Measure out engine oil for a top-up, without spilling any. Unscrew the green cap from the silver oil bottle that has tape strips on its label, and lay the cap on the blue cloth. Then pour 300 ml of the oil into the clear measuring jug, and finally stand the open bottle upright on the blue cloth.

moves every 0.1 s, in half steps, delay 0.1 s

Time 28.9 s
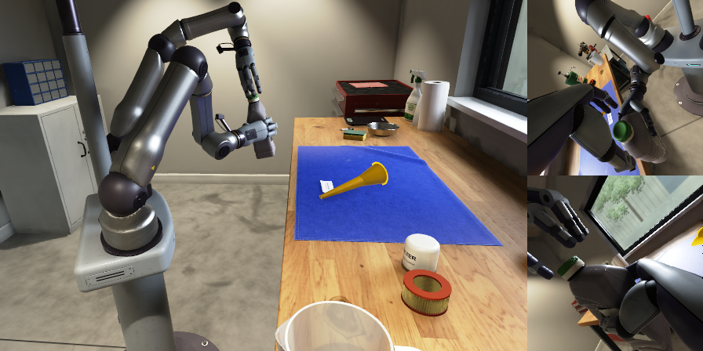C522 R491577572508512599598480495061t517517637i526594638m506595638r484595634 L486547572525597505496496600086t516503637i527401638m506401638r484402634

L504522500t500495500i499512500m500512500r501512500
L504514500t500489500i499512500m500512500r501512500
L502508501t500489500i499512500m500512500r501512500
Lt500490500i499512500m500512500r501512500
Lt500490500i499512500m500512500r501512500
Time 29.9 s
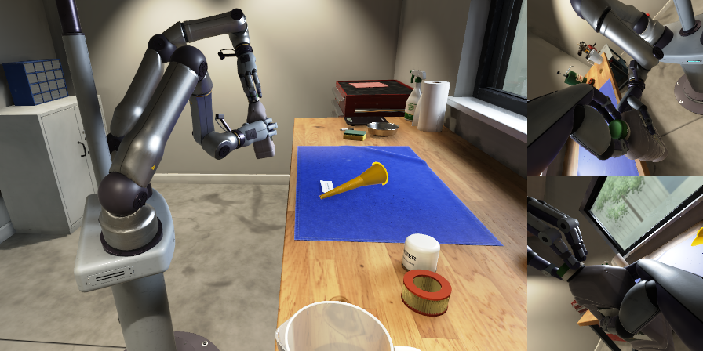C522 R491577572508513599598480495061t517517637i526594638m505595638r484595634 L487550572525597505496496600037t516476637i525424638m505422638r487431634

Lt502474492i498526492m500514496
Lt505457481i497537486m500520493
Lt504461485i498529489m500514495
Lt503469490i498522492m500510496
Lt501490498i499508498m500503499
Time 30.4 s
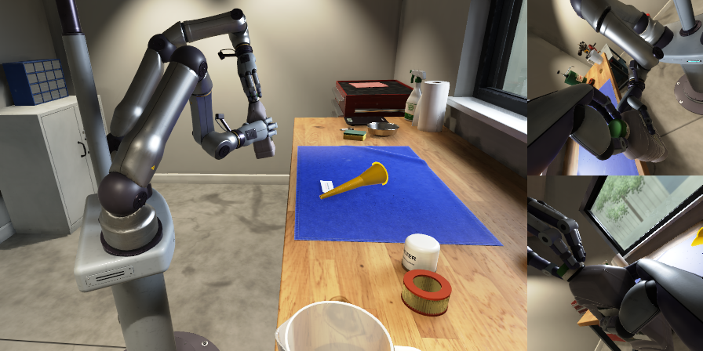C522 R491577572508513599598480495061t518517637i526594638m505595638r484595634 L487550572525597505496496600033t516476636i524428638m505426638r487434634

Lt500501500i500500499m500499500r500499500
Lt500502500i500499500m500499500r500498500
Lt500502500i500499500m500498500r500497500
Lt500502500i500498500m500498500r500497500
Lt500504500i501495499m500495499r499494500
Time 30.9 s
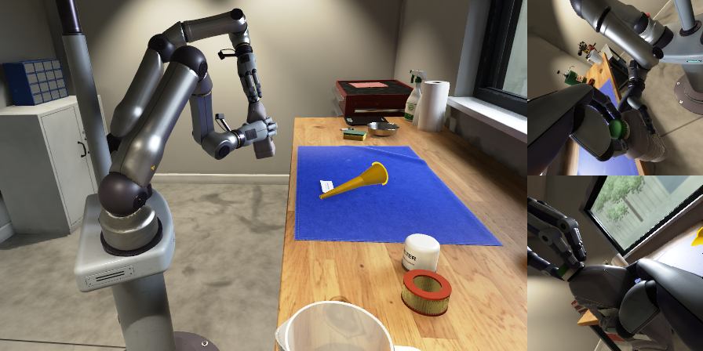C522 R491577572508513599598480495061t517517637i526594638m505595638r484595634 L487550572525597505496496600039t516479637i525424638m505423638r487431634

Lt500502500i501493499m500494499r499490500
Lt500499500i501493500m500496500r499488500
Li500497500
hold
L504500502i500501500m500501500
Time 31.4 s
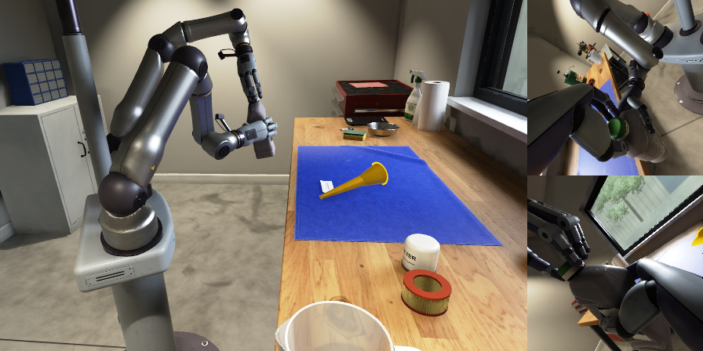C522 R491577572508512599598480495061t517517637i526594638m505595638r484595634 L487550573525597505496496600045t516479637i525417638m506417638r485418634

Rt505556477m500480496r500491499 L504498504i500501500
hold
hold
hold
Lt500495500i500505500m500505500r501506500
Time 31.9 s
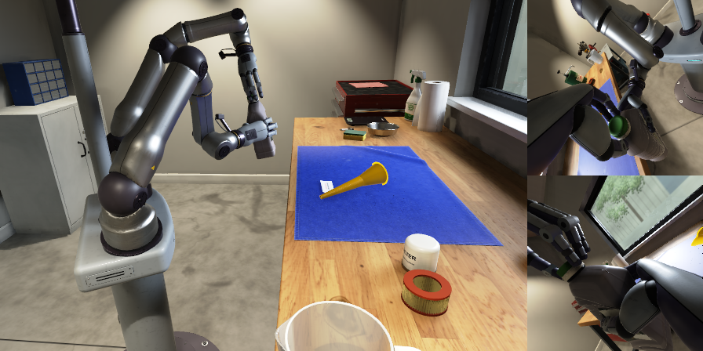C522 R491577572508512599598480495061t516517637i526594638m505595638r484595634 L488550573525597505496496600045t516479637i525418638m505418638r485418634

Lt500489500i499510500m500511500r501512500
Lt500489500i500505500m500512500r501513500
Lt500499500i500501500m500505500r500503500
Lt502480494i499511497m500503497
Lt504460484i498523493m500510495
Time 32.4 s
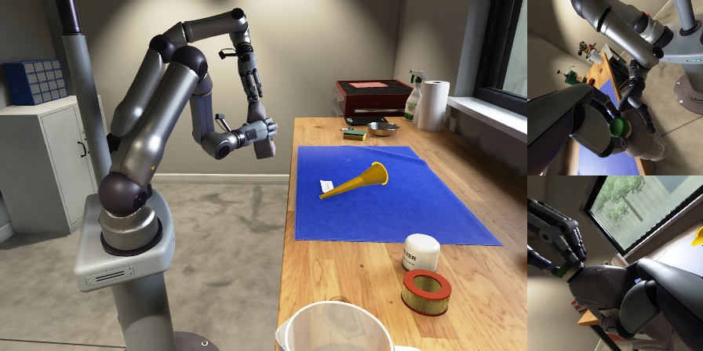C522 R491577572508513599598480495061t516517637i526594638m506595638r484595634 L488550573525597505496496600035t517474637i525422638m505424639r486428634

Lt505454479i498528491m500513494
Lt505455479i497530489m500517493r500501500
Lt505456480i497531489r500503500
Lm500518493
hold
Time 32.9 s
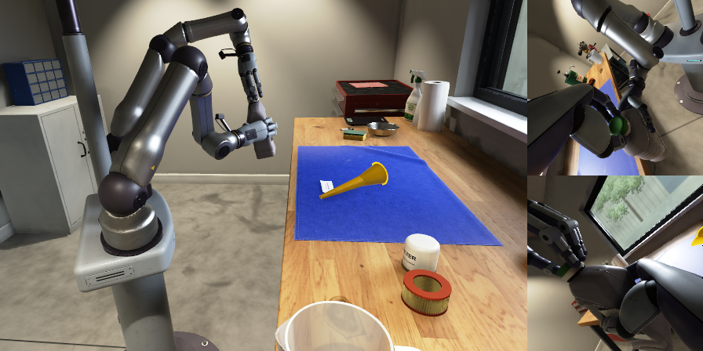C522 R491577572508512599598480495061t516517637i526594638m505595638r484595634 L488550573525597505496496600032t517471636i525421638m505423638r486429634

hold
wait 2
L500502500498496499500
L500502500496490498500
L500500500496486498500
L500500500496482500500t507454478i497533488m500519493
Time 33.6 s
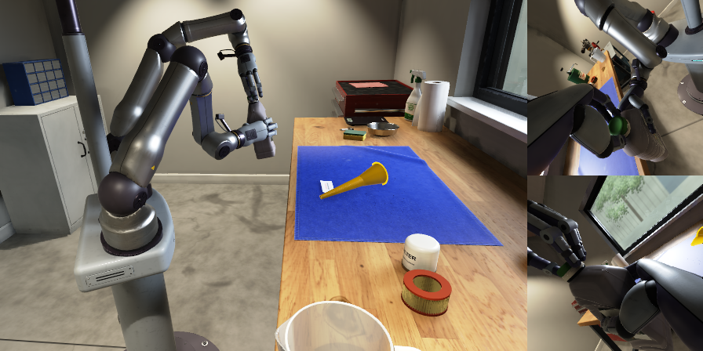C522 R491577572508513599598481495061t516517637i526594638m506595638r484595634 L487550573525597505488498599032t514471636i525422638m506423638r486430634

Rt508556477r500491499 L502500501496482500500t509450474i497535486m500521492
L502500501496482498500m500521491
L501500498496480498500
Rr500491500 L501500498495480497500t513450474
L500500500495480497500
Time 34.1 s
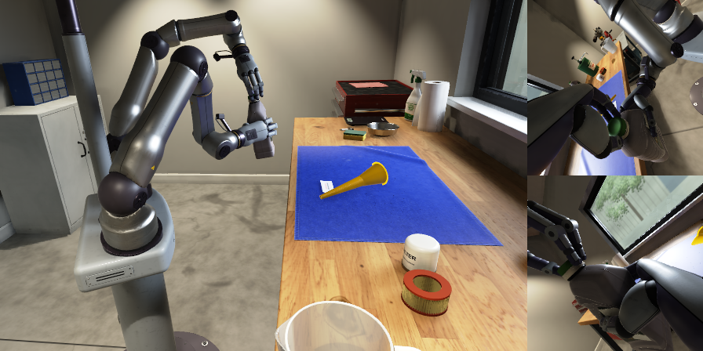C522 R491577572507513599598481495061t518517637i526595638m505595638r484594634 L488550573525597505473503596031t509470636i525423638m505423638r486430634

L500500500494478499500t517450474i497533487
L502500501494478499500
R499496497 L502500501495478497500t521449473m500523490
L502500501495476497500
Rt504556477r500491499 L502500501494472499500t524449473
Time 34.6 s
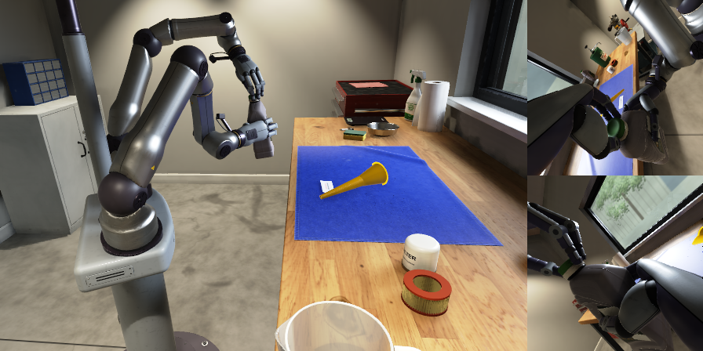C522 R491578572506513599598481497061t519517637i526595638m506595638r484594634 L487550573525597504454508588030t503470635i525425638m506422638r486430634

L502500501494470499500
L502500501495468497500t527449472
L504500502493462496500t530448472
Rt505560474i497460491m500475494 L502498501490454497500
L502498501487446495500
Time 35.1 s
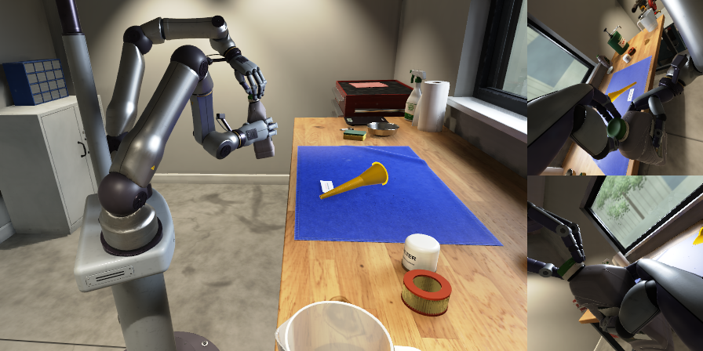C522 R491577572505513599598481497062t517516637i526594638m506595638r484595634 L487550573524597504432514572028t501470634i525426637m505425638r486430634

L502500501484434496500
L501500503484430496500
L500498500487438495500
L501500498487448495500t523448470i497534485m499518492
L502502496488452496500t511449472i497538484m499513494
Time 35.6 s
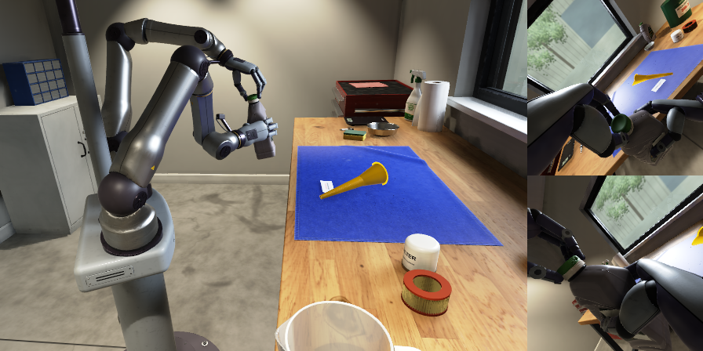C522 R491577571507512599598481495062t517516637i526594638m505595638r484595634 L488549573524597505405523523027t528470636i525421639m506433635r486430634

Ri497460491r501491499 L502502496488454496500t503450473i497539483m500508496
L503500495488456496500t499451474i497540483m500504498
Rm500475494 L502502496487454498500
Rr501491499 L504502497486452497500t497451474
L505502498487444495500
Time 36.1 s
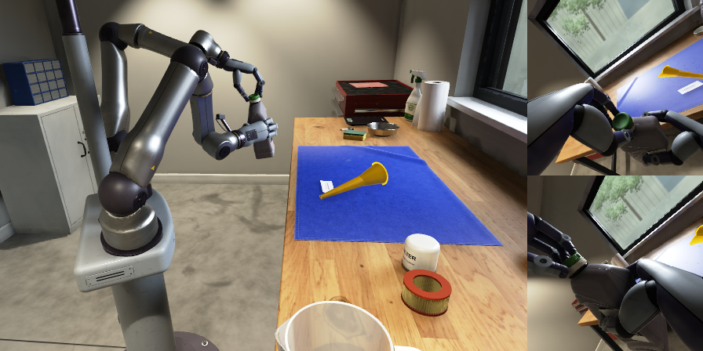C522 R491578571508512599598482495062t519516637i526594638m505594638r484594634 L487549572524597504406525478026t530470636i525420639m505434634r486430634

L505502498482426495500t497451474
L506500501476408495500
Rr501491499 L506500501474398494500
Rt503561474 L506500501473398495500t499451474m500506498
Rr501491500 L506500501473396495500
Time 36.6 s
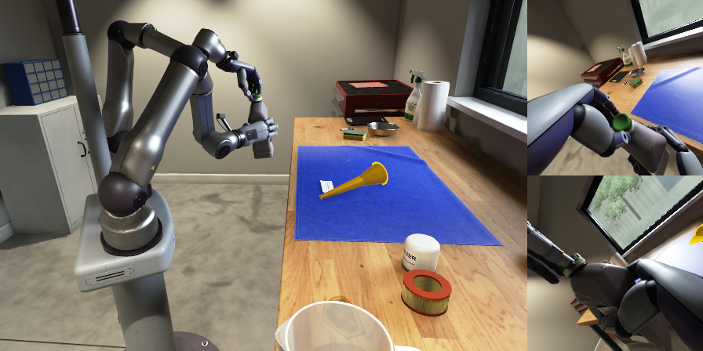C522 R492578572508513599598483494062t521516637i526595638m506594638r484592633 L488549572526597504455516412028t524470636i525420639m505431635r486430634

L506502501475398496500
L504502500479412498500t504451474i497539484m500510497
L502502501483430498500
L502502501489460499500
Rt503561473 L502504501496486500500
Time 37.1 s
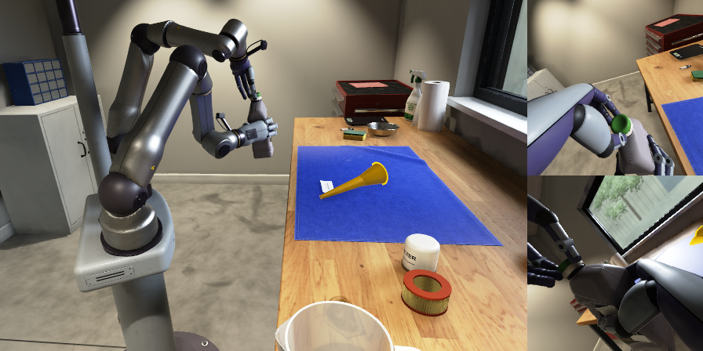C522 R491578572508514599598482495062t521516637i526594638m505594638r484592634 L488549573525597505524499403028t517469636i525420639m505429636r486430634

hold
hold
L503502499497498501500t504464486i498528491m500508498
L504502500497496501500t501489497i499509498m500502499
L504502502498494499500t500501500i500499500m500499500r500499500
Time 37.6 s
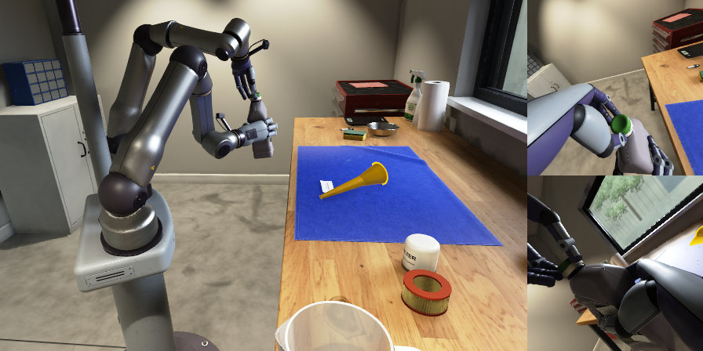C522 R491578572508514599598482495062t521516637i526594638m505593638r485592634 L488549573525597505527498404030t517471636i525420638m506428635r486430634

L502502501498494499500i500498500m500498500r500498500
L502502501498496499500t501500500i500497500m500497501r500497500
L502502501499502502500t501500499i500497500m500497500r500497500
L500502500505532503500t502506500i501495500m500493501r499492500
L500502500516564504500t502513500i501491500m500485502r499486500
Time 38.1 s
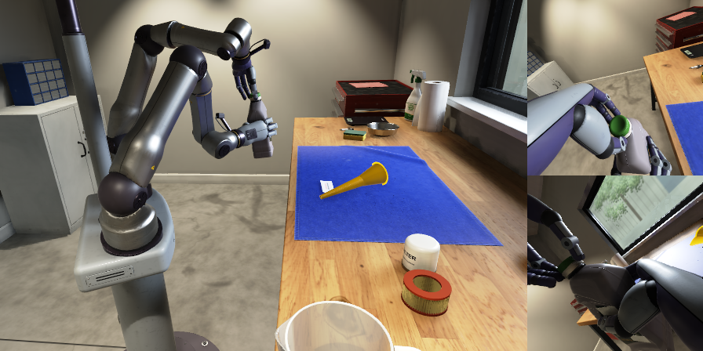C522 R491577572508513599598481495062t520515637i526594638m506593638r484593634 L489549573525597504513501401042t517477636i526415639m506422636r486423634

L497500501522586505500t501516500i501491500m500481502r499486500
L498502499526600506500t500510500i500496499m500490501
L496500500527604505500t499502500i500501499m500499500
L496500500525602504500i500503500m500504500
L496500500525600504500t499497500i500502500
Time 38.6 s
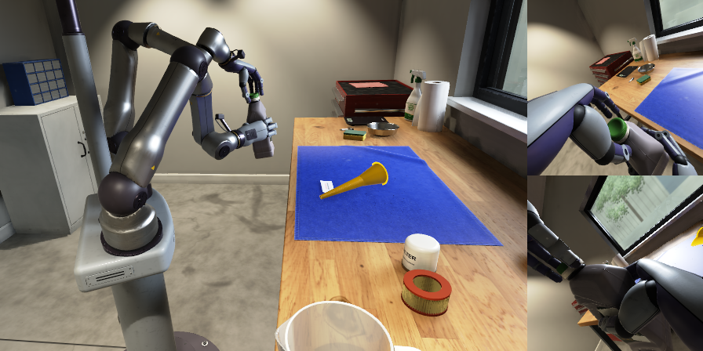C522 R491577572508512599598480495062t519515637i526594638m506593638r484593634 L489549572525597505435520427061t517488636i526410638m506410638r485411634

L496500500525598504500
L496498503521580504500
L498498504517562502500
L499500502513550502500
L500498504513546502500
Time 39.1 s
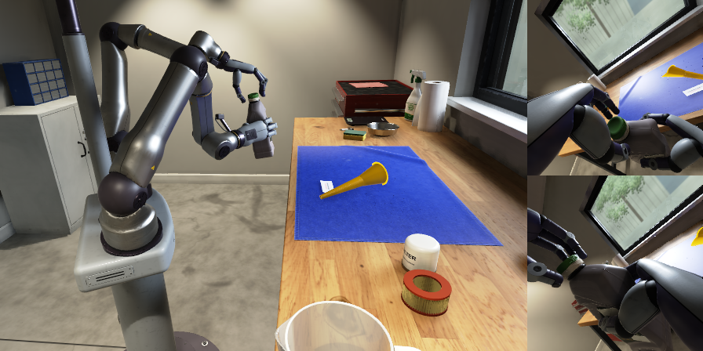C522 R491577572508512599598480495062t519515637i526594638m505593638r484593634 L488549572525597505403525496058t516486636i526411638m506411638r485411634

L501498503513544502500
L499500502512544504500
L498502499512546504500
L499500497512548504500
L498500499513556505500
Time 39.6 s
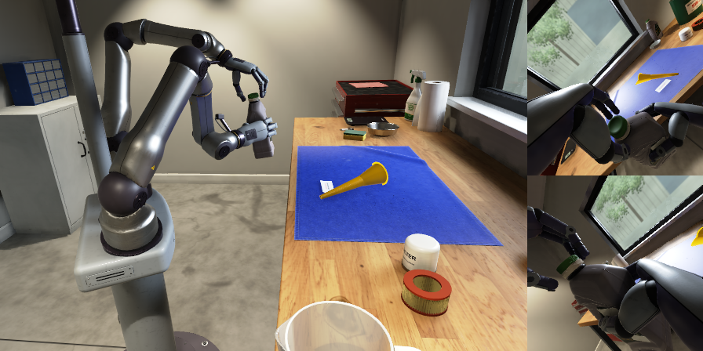C522 R491577572508512599598480495062t519515637i526594638m506593638r484593634 L488549573525597505409522535058t516486636i526411638m505411638r485411634

L500500500516566504500
L501500498519574503500
L500500500522588505500
L497502501525596508500
L499504502523590507500
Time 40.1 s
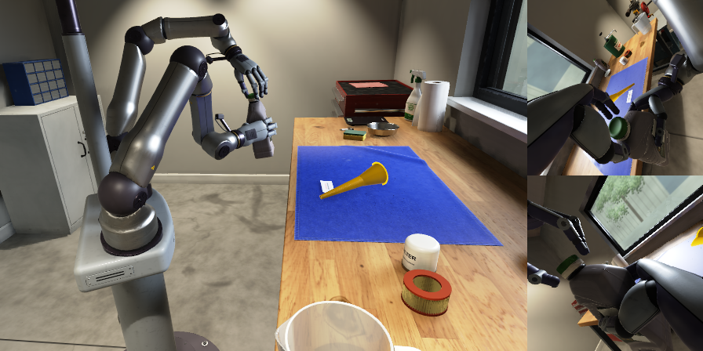C522 R491577572508512599598480495062t519515637i526594638m506593638r484593634 L488549572526596505459506591058t516486636i526411638m506411638r485411634

L498504504518568505500
L498504504511538505500
L497502501504512504500
hold
hold
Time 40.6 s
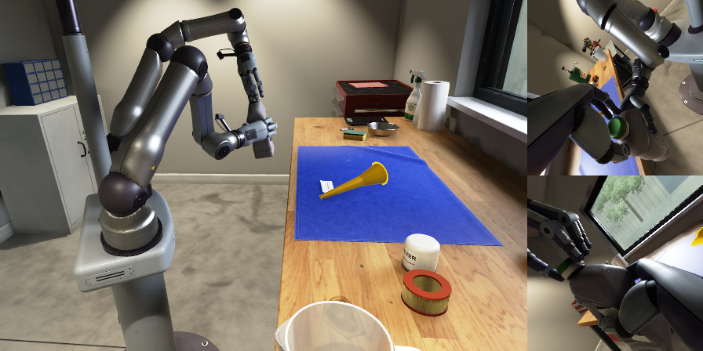C522 R491577572508512599598480495062t519515637i526594638m505593638r484593634 L487549573525597505491498600058t516486636i526411638m506411638r485411634

L500502500500502500500t500497500i500503500m500503500r500504500
L500500500502504501500t500491500i499509500m500509500r501509500
L500500500502504501500t500488500i499512500m500512500r501512500
L500500500502504501500t500489500i499512500m500512500r501513499
L500500500500506500500t500490500i499512500m500512500r501513499
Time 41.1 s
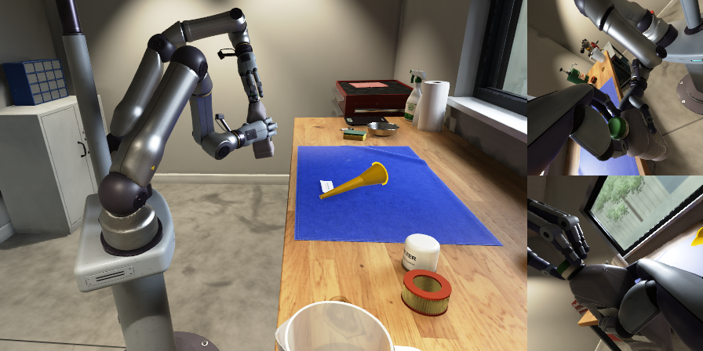C522 R491577572508513599598480495062t519515637i526594638m506593638r484593634 L488549573525597505494496600037t516476637i525422638m506422638r486423634

L500500500500500500500t500501500i500501500m500501500r500505500
L500500500492468498500t501493498i500503498m500501498
L500500500484434496500t501483495i499507497m500503497
L498498499478412495500t502477494i499512497m500507497
L501498498474404494500t502480495i499513497
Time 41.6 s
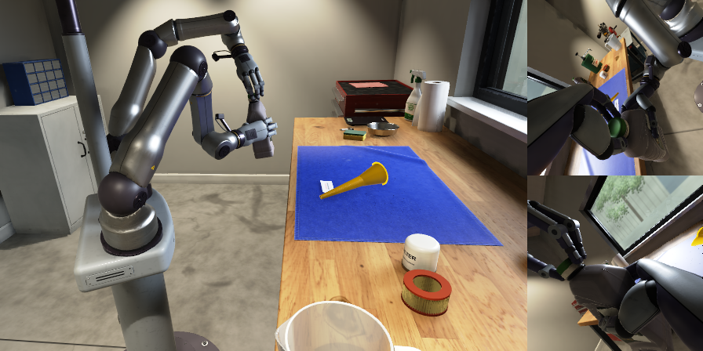C522 R491577572508513599598480495062t519515637i526594638m506593638r484593634 L488549573524597505454507589034t516473636i525423638m505423638r486428634

L500498500476410495500t503480495i499515496m500510497r500501500
L500498500479420496500
L501498498482428495500t503479495
L501498498485440495500i499514497
L500498500487450494500
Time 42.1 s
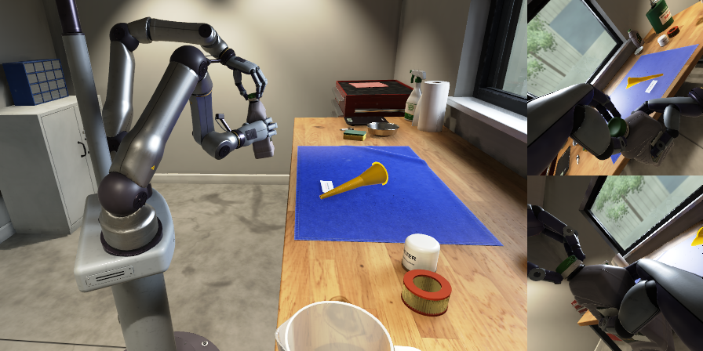C522 R491577572508513599598480495062t519515637i526594638m506593638r484593634 L488549573523597505408521533033t516474636i525424638m506423638r486429634

L500498500489454495500
L501498498488454496500
L502500496487456495500
L501500498487454494500
L501500498488452496500
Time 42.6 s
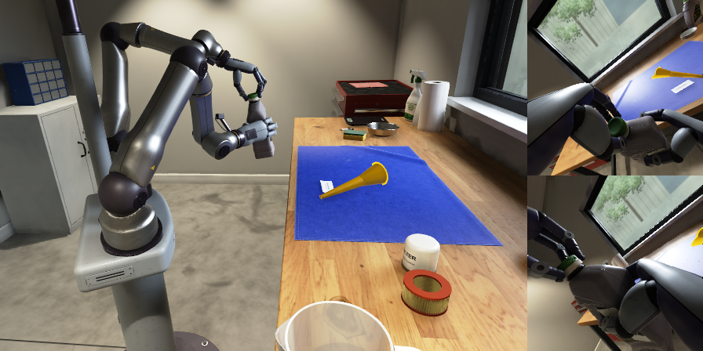C522 R491577572508513599598480495062t519515637i526594638m506594638r484593634 L488549572524597505404525489033t516474636i525424638m506423638r486429634

L502498501487444495500
L503498504480426495500
L504498502476408495500
L504498502474400494500
L501498503474398494500
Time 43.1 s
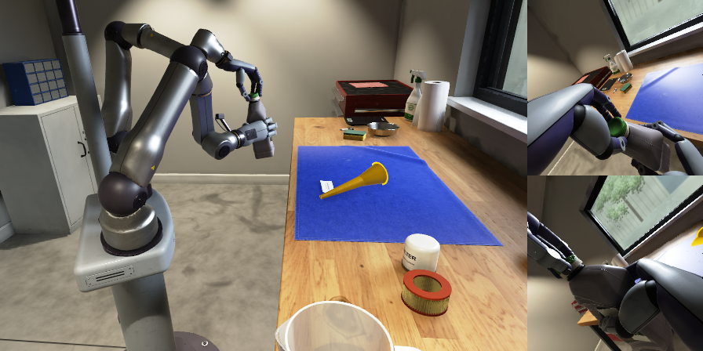C522 R491577572508513599598480495062t519515637i526594638m505594638r484593634 L488549573525597504439519423033t515474636i525425638m505424638r486429634

L501498503474396494500
L502500501475400496500
L500500500479412498500
L500500500481428497500t505477494m500507498
L501500498489460499500
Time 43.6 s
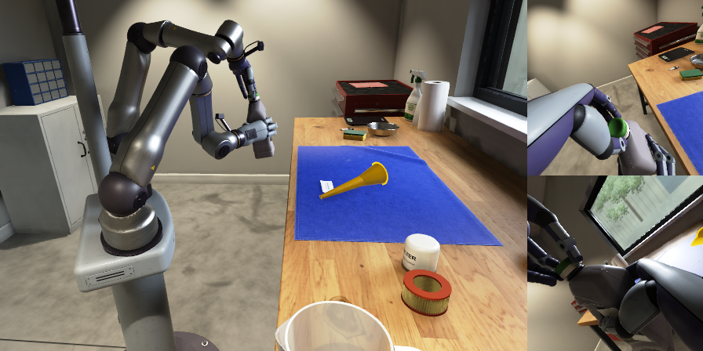C522 R491577572508513599598480495062t519515637i526594638m505594638r484593634 L488548573526596505520500402033t515474636i525425638m505424637r486429634

hold
L498500499497498501500
hold
L500500500
Lt503484497i499509498m500505499
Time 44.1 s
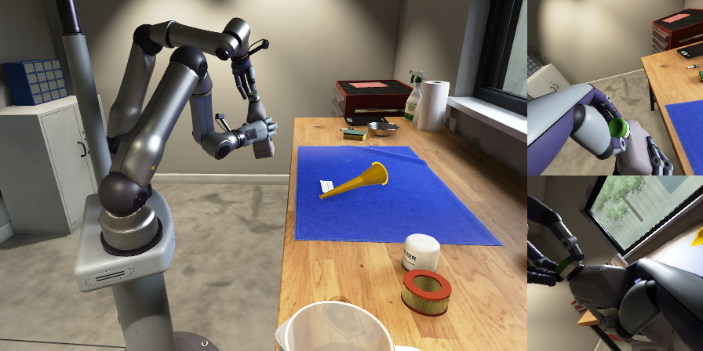C522 R491577572508513599598480495062t519515637i526594638m505594638r484593634 L488548573525597505525499403033t516474636i525425638m505424637r486429634

L500500500498498499500t501495499i500503499m500501499
L500500500498496499500t500501500i500499500m500499500r500499500
L500500500498494499500t500501500i500498500m500498500r500498500
L500500500500502500500t500501500i500498500m500498500r500497500
L500500500508534502500t501502500i500497500m500497500r500497500
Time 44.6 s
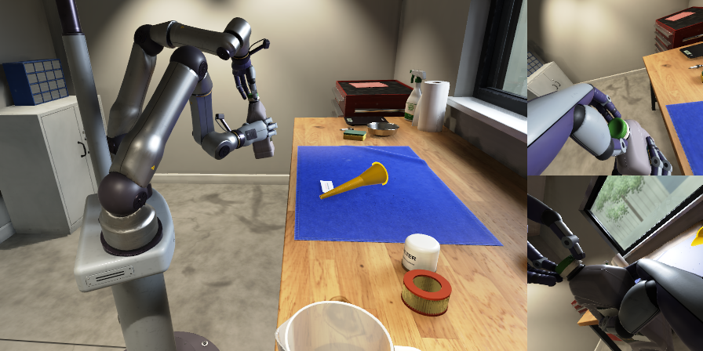C522 R491577572508513599598480495062t519515637i526594638m505593638r484593634 L489549573525597505523499403039t515477637i525423638m506422637r486427634

L501500498517568502500t501505500i501493500m500494500r499492500
L499500497522588505500t501511500i501489500m500490501r499486500
L498500499527600505500r499486500
L498500499527604505500t500504500m500495500
L497500496525604504500
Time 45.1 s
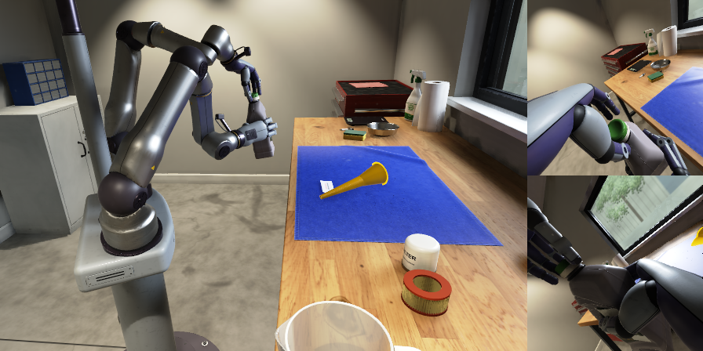C522 R491577572508512599598480495062t519515637i526594638m505593638r484593634 L489549573524597505448518416059t516487637i526412638m505412638r485412634

L497500496525600504500
L495500497523596503500
L496498498519578503500
L497496501515560501500
L499498502513552502500
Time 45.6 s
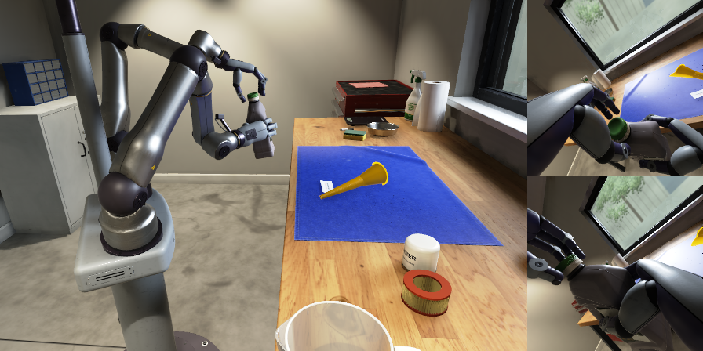C522 R491577572508512599598480495062t519515637i526594638m505593638r484593634 L488549572525597505405525483058t516486637i526411638m506411638r485411634

L498500504513548502500
L500500500513546502500
L500500500512544504500
L498502499512544504500
L498500499512548504500
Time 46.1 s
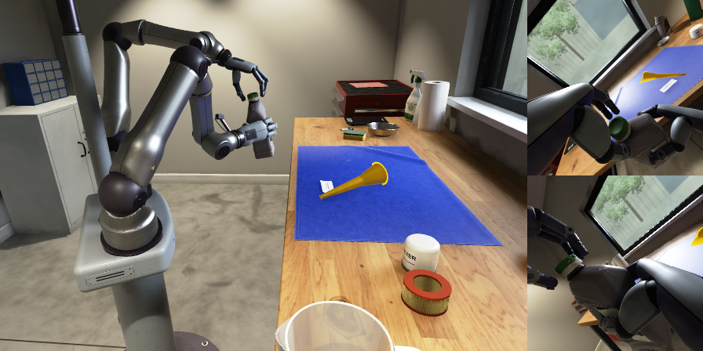C522 R491577572508512599598480495062t519515637i526594638m506593638r484593634 L488549573525597505406523527058t516486637i526411638m505411638r485411634

L499500497514558503500
L499500497516570504500
L498500499520576505500
L499502502524588505500
L499502502524594505500
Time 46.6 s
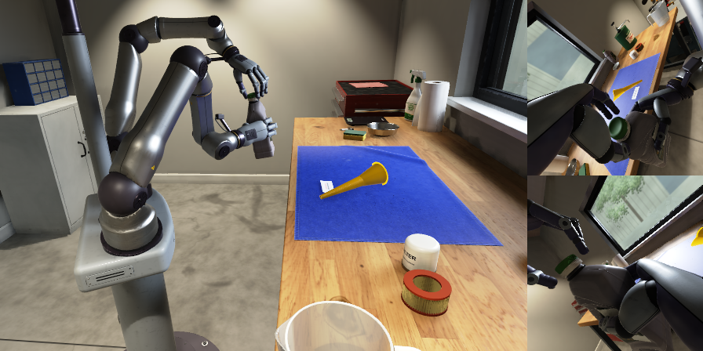C522 R491577572508512599598480495062t519515637i526594638m505593638r484593634 L487548572526596506445510583058t516486637i526411638m505411638r485411634

L499502502521584506500
L499502502517566506500
L499504502509536504500
hold
hold
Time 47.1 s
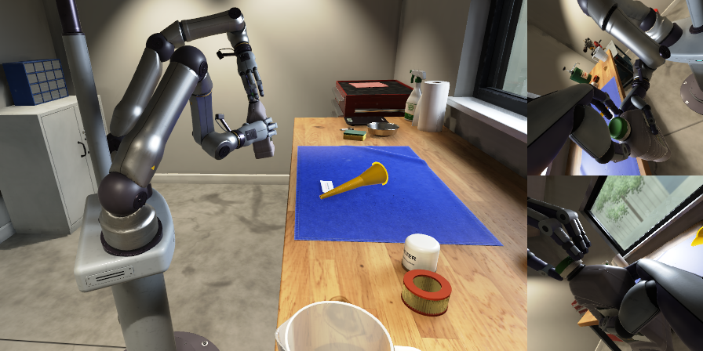C522 R491577572508512599598480495062t519515637i526594638m505593638r484593634 L487549573526597504491498600058t516486637i526411638m505411638r485411634

hold
L500500500502502501500t500494500i500504500m500504500r500504500
L500500500502504501500t500488500i499510500m500509500r501510500
L500500500502504501500t500487500i499512500m500512500r501512500
L499500502502504501500t500489500i499513500m500512500r501512500
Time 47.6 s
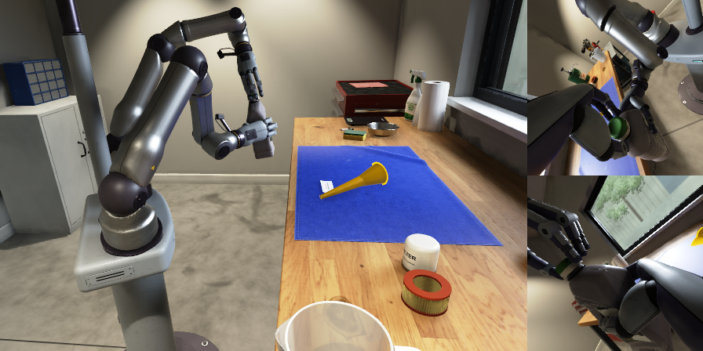C522 R491577572508512599598480495062t519515637i526594638m506593638r484593634 L487549573525597505493497600040t516476637i525420638m506420638r486419634

L500500500502506501500t500490500i499513500m500512500r501513500
L500500500500500500500t500497499i500503499m500500499r500504500
L500500500492468498500t501487496i500506497m500500498
L500500500484434496500t502477493i499510496m500502497
L498498499478412495500t503477493i499513496m500506498
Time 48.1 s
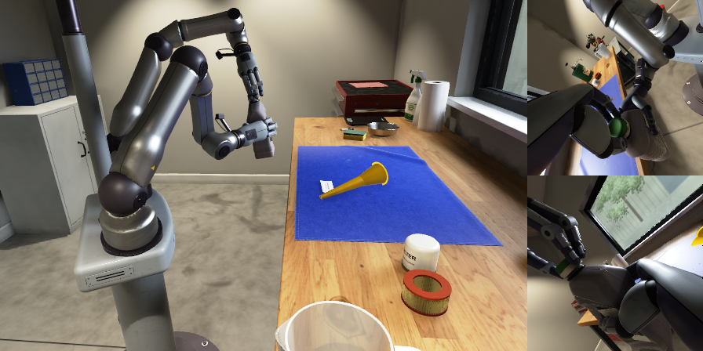C522 R491577572508513599598481495062t519515637i526594638m506593638r484593634 L488549573525597505463504593034t516473636i525422638m505422637r486427634

L499498497474404494500t503478494i499515496m500508498r500501500
L499496497476410495500m500509498
L500498500478418495500
L500498500480428495500
L501496498485440495500
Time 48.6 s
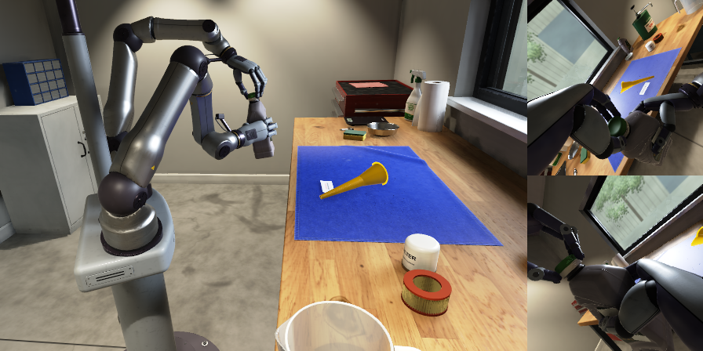C522 R491577572508513599598481495062t519515637i526594638m506593638r484593634 L487549573524597505412519542034t515472636i525423638m505422638r486428634

L501496498487448494500
L501498498489452495500
L502496496488454496500
L502498496487454495500
L501498498487452494500
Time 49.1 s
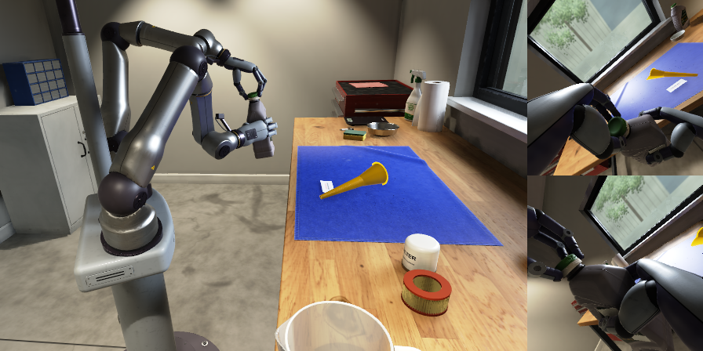C522 R491577572508513599598480495062t519515637i526594638m506593638r484593634 L487548572524597505403524496034t515473636i525423638m506422638r486428634

L503498499487450495500
L502496501484438496500t505479494i499515496
L502496501479418494500
L504496502475404492500
L503496504474396494500
